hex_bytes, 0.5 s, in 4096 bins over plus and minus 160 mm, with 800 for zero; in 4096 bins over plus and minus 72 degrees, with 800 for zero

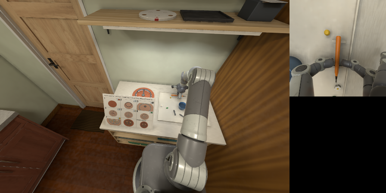R 368 821 686, 0 100 5, 12 -5 99, 18, tips 0 -22 158, 30 124 158, 0 20 161, -30 125 157. Base. Camera 1703, 0 77 63, 100 0 0

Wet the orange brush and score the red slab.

7FA7F5822800800800F168008437FD8008008008007B27F4800800800800800800
